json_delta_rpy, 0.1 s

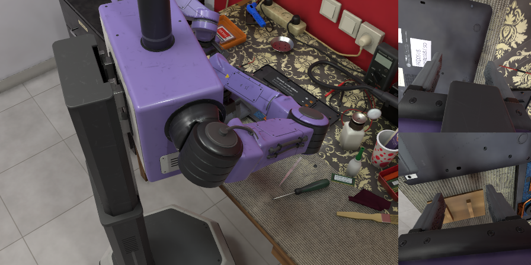R 264 110 58, 11 -15 -98, 97 24 7, 69. L 283 373 73, 3 18 -98, 97 25 7, 75. Base. Camera -107 -685 1096, 21 59 -78, 94 -34 -1

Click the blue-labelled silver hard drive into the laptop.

{"left": {"position": {"x": 19.3, "y": -17.8, "z": -1.4}, "rotation": {"roll": -2.5, "pitch": -0.4, "yaw": 0.6}}}
